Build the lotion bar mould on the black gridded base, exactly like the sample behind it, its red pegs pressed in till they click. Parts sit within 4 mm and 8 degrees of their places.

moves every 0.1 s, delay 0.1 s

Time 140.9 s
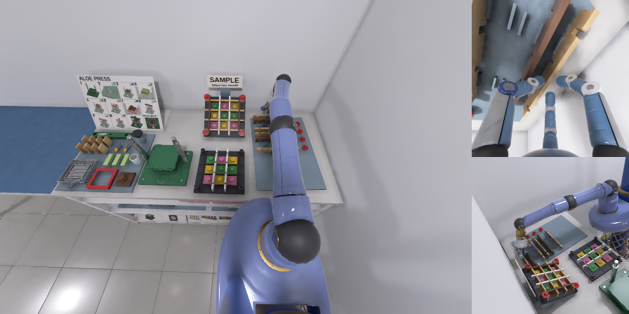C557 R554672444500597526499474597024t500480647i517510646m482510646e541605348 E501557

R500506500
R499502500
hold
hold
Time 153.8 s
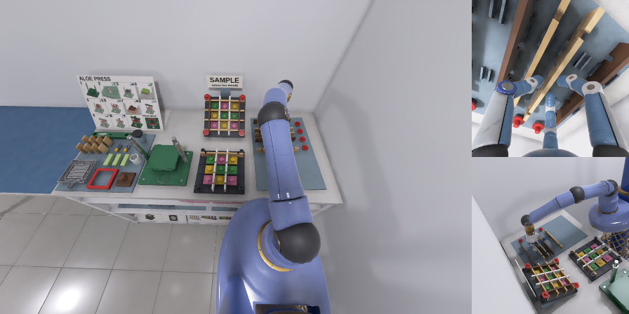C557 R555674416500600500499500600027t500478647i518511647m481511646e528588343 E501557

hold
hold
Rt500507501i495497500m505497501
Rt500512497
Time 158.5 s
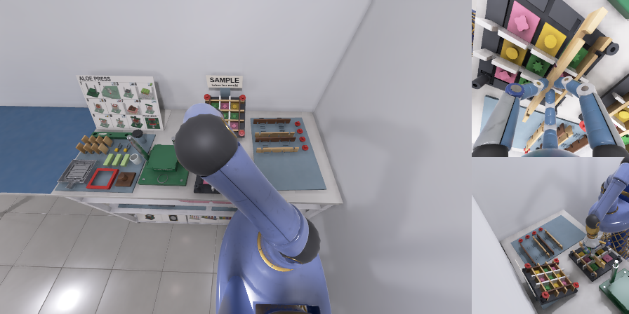C557 R479662355500600501503499600011t500488647i512507647m488507647e488551290 E501557

R501501501496499499500
R500503501497499499500
R500504500
R500505500
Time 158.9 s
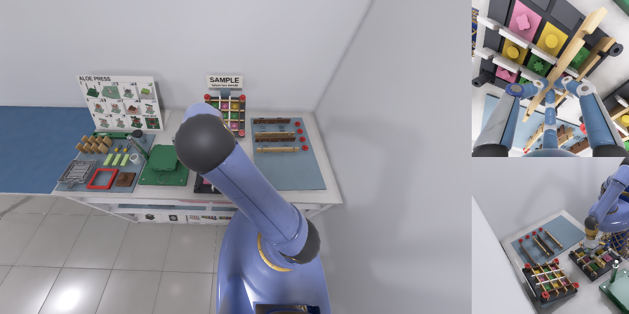C557 R479663355501600497502503600011t500488647i512507647m488507647e487553292 E501557

R500505500
R500505500
R500505500
R500505500
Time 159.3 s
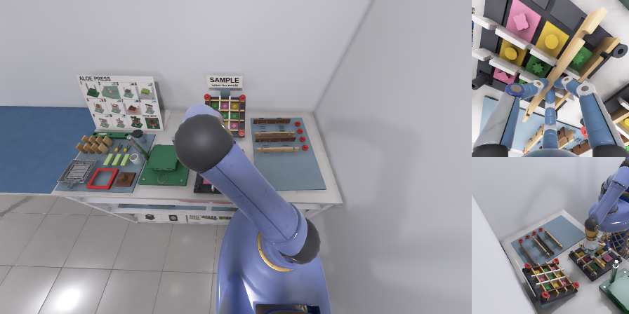C557 R479666355501600497502503600011t500488647i512507647m488507647e486554293 E501557

R500505500
R500505500
R500505500
R500505500
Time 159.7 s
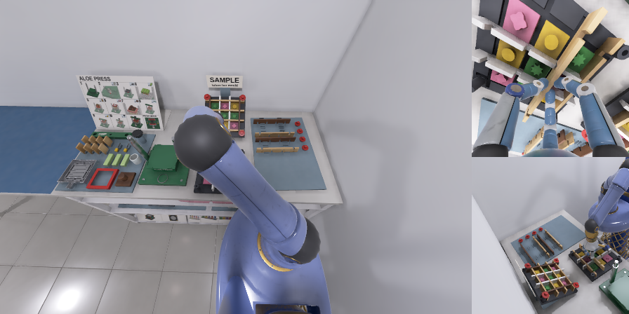C557 R479668355501600497502503600010t500488647i512507647m488507647e486555294 E501557

R500505499
R501504499
R501504500
R500505501
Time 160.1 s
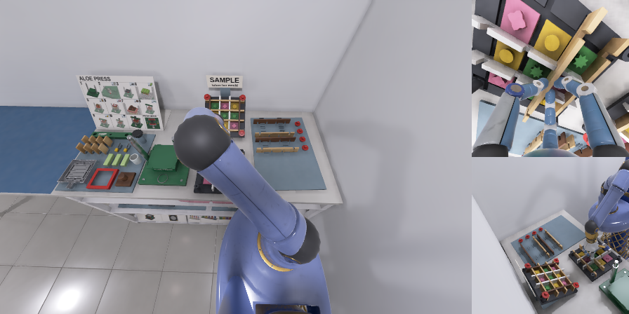C557 R479670355501600497502503600010t500488647i512507647m488507647e485556294 E501557

R500505501
R500505500
R500505499
hold
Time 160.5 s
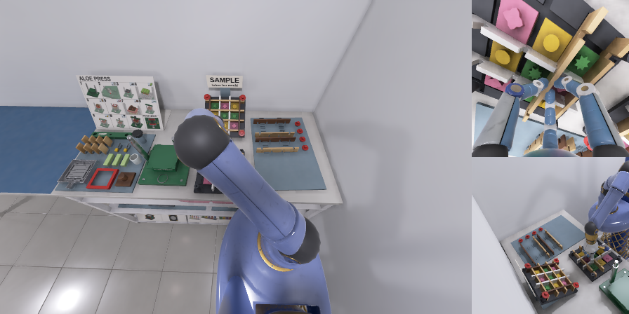C557 R479673355501600497502503600010t500488647i512507647m488507647e485557296 E501557

R500501500
R500501500
hold
hold
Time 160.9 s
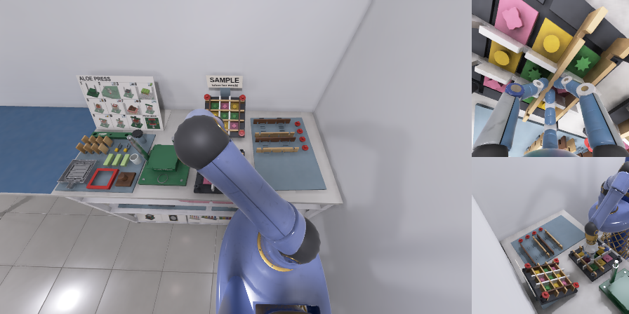C557 R479673355501600497502503600010t500488647i512507647m488507647e484557296 E501557

hold
Rt500507497i497495498m501500500
Rt500499500i499500500m501500500
Ri501500500m499500500
Rt500498500i502500500m498500500
Rt500498500i503501500m497500500
Rt500498500i504501500m496501500
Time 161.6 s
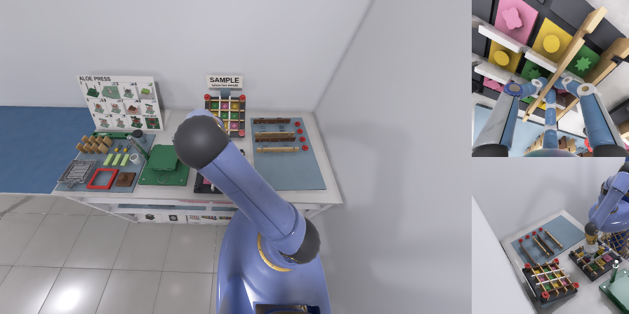C557 R479673355501600497502503600013t500485647i512508647m487508647e484557296 E501557

Ri505501500m496501500
Rm495501500
Ri506501501
Rm495501501
R500500500i506501502
R500498501i507501502m495501501
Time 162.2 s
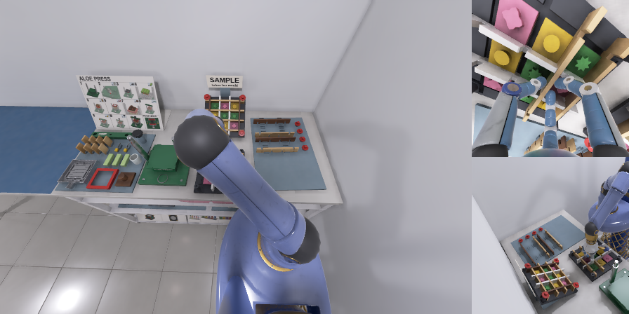C557 R479673355501600497502503600016t500484647i513509645m486509646e484557296 E501557

R500494501m495501502
R500491501i506501502
R505486503i502501501m500500501
R515481509t500499500i498500500m503499500
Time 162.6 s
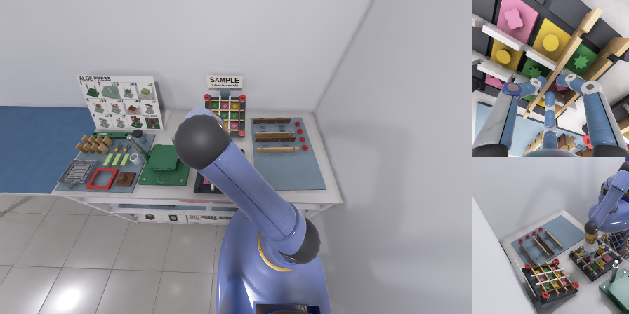C557 R479672355501600497502503600022t500484647i518509647m482509647e485556295 E501557

R526482517i495499499m504499499e510495507
R536491524t500499499e510500516
R541498528500499500500e513503523
R543500529501499500500e515505525
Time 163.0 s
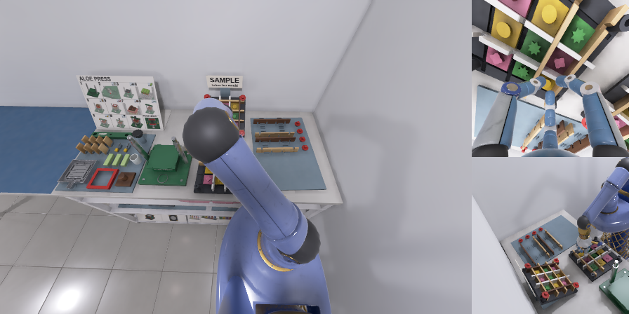C557 R490665363501600497502503600019t500483647i516509647m484509647e490554299 E501557

R543500528e515506525
R543499528501499500500e516507525
R543499528
R543500528501499500500
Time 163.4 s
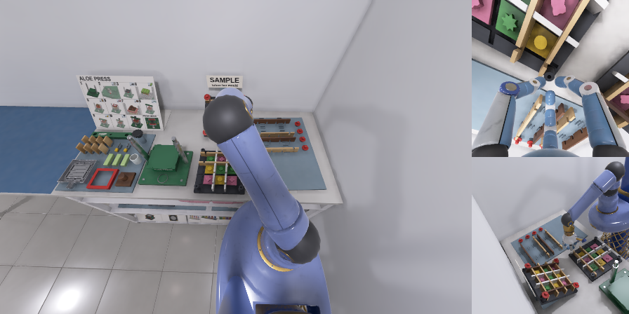C557 R506665374500600498501502600019t500483646i515509647m485509647e497557310 E501557

R543500528
R543500528501499500500
R543500529
R543500528501499500500
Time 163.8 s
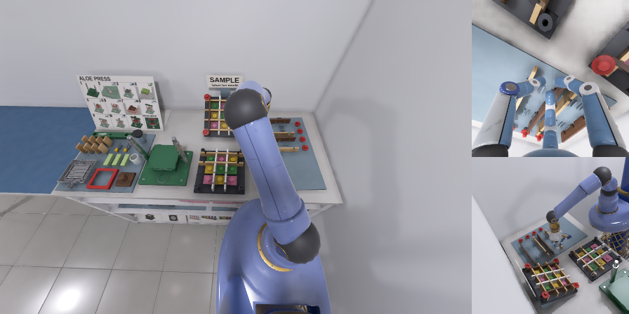C557 R527664388500600498499502600019t500483646i515509647m485509647e506562321 E501557

R542500528e522518523
R541500527
R536502524
R530505520
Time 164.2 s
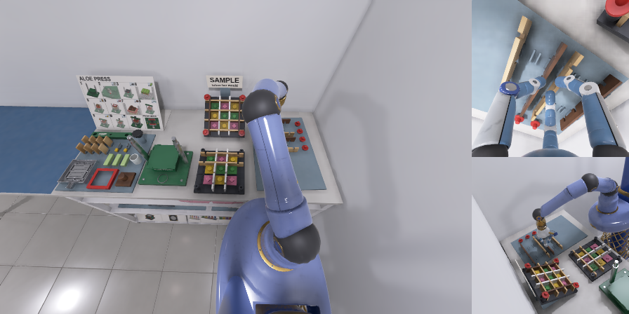C557 R545665400500600499499501600019t500483646i515509647m485509647e517570332 E501557

R520507514
R510508507
R504505503
hold
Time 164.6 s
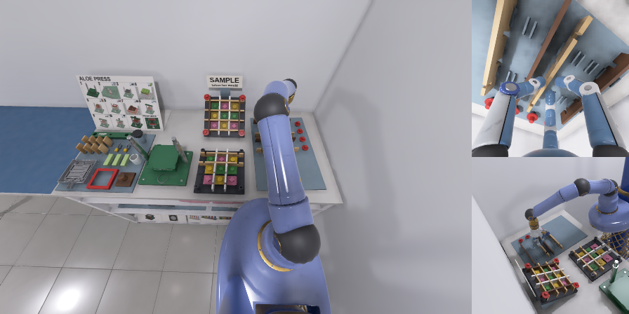C557 R554667407499600499499501600019t500483646i515509647m485509647e524576338 E501557

R500501500
hold
R500500499
hold
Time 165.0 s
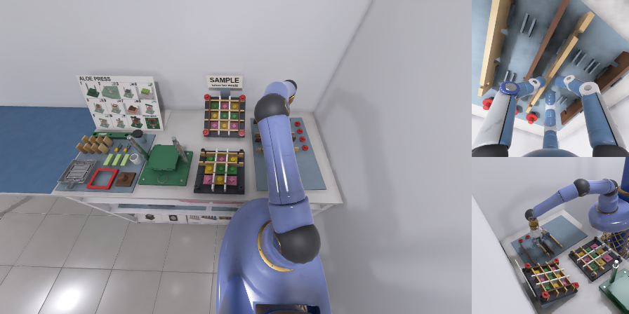C557 R555668407500600500499500600019t500483646i515509647m485509647e524577338 E501557

hold
hold
R500504500t500495500i504502500m496502500
R500509499
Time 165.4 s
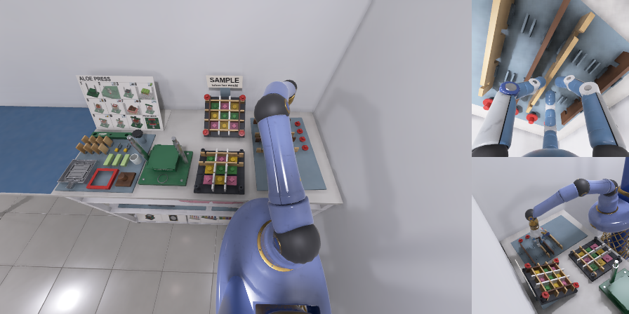C557 R555668407500600500499500600019t500482646i515509647m485509647e524576338 E501557

R500513499
R500513500
R500509500
R500505500
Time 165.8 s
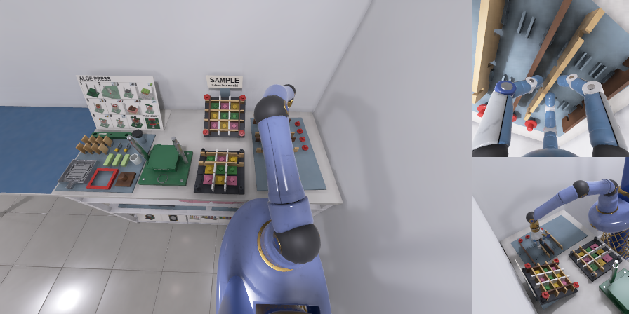C557 R555673407500600499499501600028t500478646i519511647m481511647e524579339 E501557

R500503500
hold
hold
hold
Rt500508500i495497500m506497500
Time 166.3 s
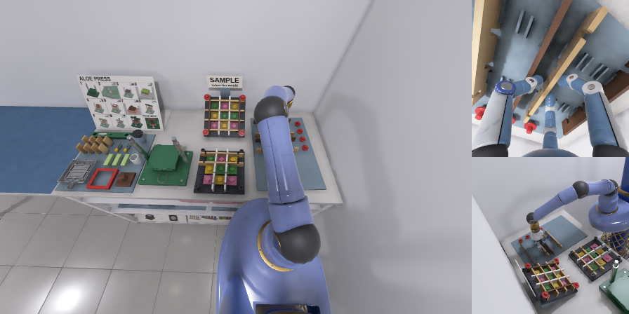C557 R555675407500600500499500600028t500478646i519511647m481511647e524579339 E501557

Rt500511498i495497501
Rt500512497i494497500m506497500
Rt500513495
Rt500512496i495497498m504497498
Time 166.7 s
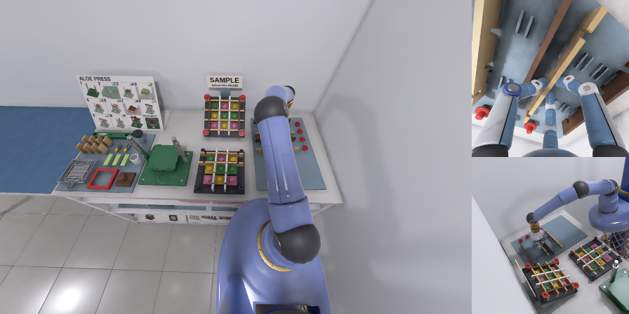C557 R555675407500600500499500600015t500487645i515509648m486509647e524579339 E501557

Ri493494497m506494497
Rt500510497i493491497m507491496
Rt500511496i494489496m506489496
Ri494487495m506487495
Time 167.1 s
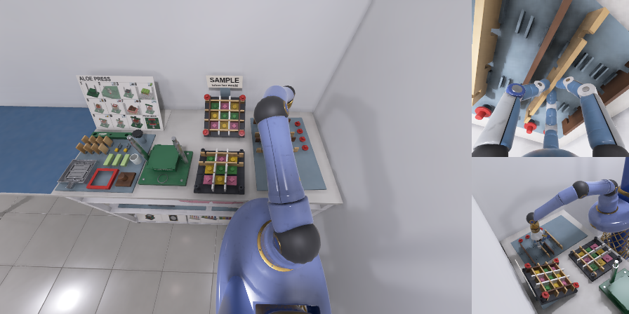C557 R555675407500600500499500600011t500491646i513510648m487510648e524579339 E501557

Rt500512495i494486494m506486494
hold
hold
R500494500
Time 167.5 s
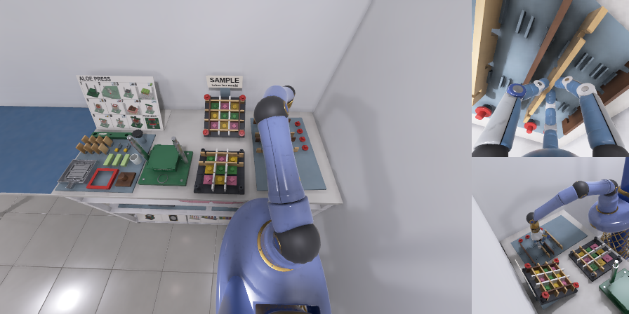C557 R555675407500600500499500600011t500490647i513508648m487508647e524579339 E501557

R500487500
R499474500
R496465497e494483489
R484470486e483477482
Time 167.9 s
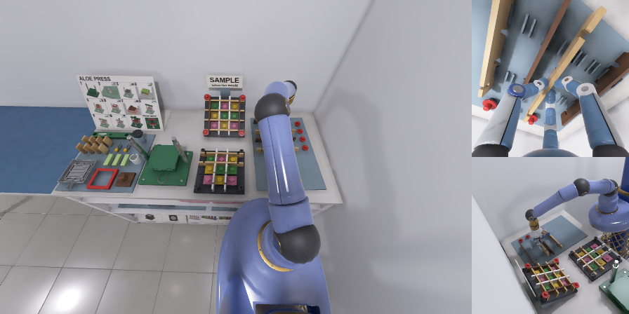C557 R554667407500600500499500600011t500489648i512508647m488507647e524576338 E501557

R471480475500501500500
R463489468
R460496465500501500500
R459500465
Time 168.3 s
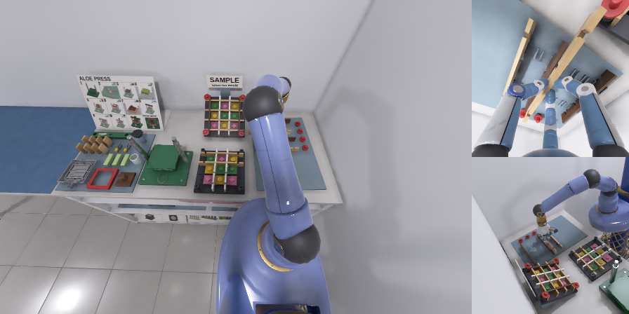C557 R542659395500600501499499600010t500489648i512507647m488507647e515565328 E501557

R459500465499501500500
R459500465499502500500e478484470
R459500465e479485469
R459500464e483486469
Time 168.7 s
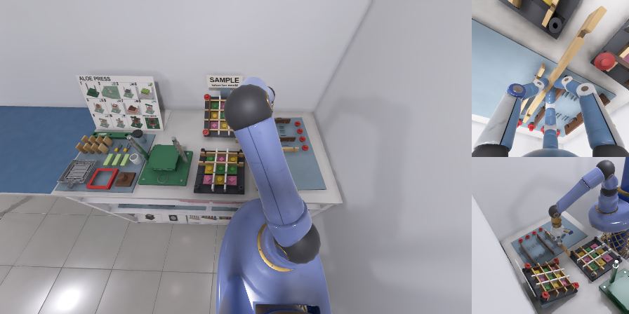C557 R524659380500600501501499600010t500489648i512507647m488507647e505555314 E501557

R460500465499501500500e486487469
R459500465e487488469
R459500465500501501500e489489469
R459500465500501501500
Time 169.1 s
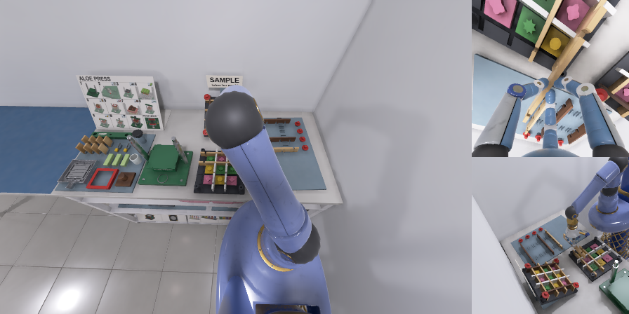C557 R506659364500600501502499600010t500489648i512507647m488507647e499549300 E501557

R459500465
R460500466
R462500468
R468502472
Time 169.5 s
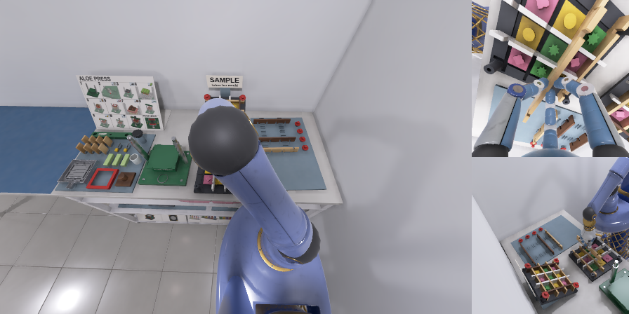C557 R491659351500600502503498600010t500488648i512507647m488507647e495545287 E501557

R475504478
R484506487
R492508494
hold
